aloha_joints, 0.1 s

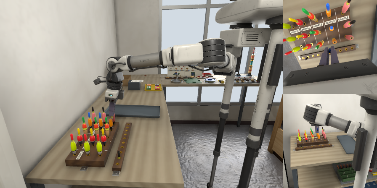R joints -62 105 100 87 78 72 -20, 813 190 138, 16 0 -99, -5 -100 0, 8. Torso joints 617. Base. Camera 657 866 457, 2 -95 -32, -100 -2 -2
[-1.089, 1.834, 1.748, 1.519, 1.356, 1.261, -0.352, 0.07, 0.617, 0.000, 0.000, 0.000]

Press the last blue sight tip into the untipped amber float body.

[-1.046, 1.837, 1.747, 1.502, 1.354, 1.266, -0.378, 0.00, 0.617, 0.000, 0.000, 0.000]
